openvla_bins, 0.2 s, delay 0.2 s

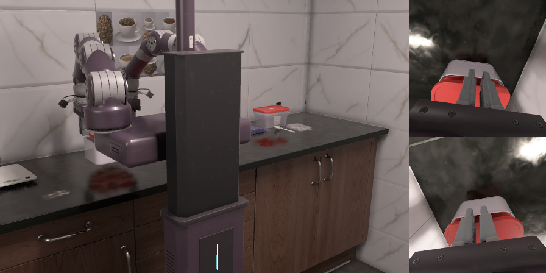R -323 -50 1910, -5 95 30, 59 27 -76, 13. L -492 -20 1792, -5 94 33, -59 -29 76, 13. Base. Camera 1411, 0 -97 -25

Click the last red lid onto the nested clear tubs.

128 128 128 128 126 128 35 128 128 128 128 128 128 35 128 128 128
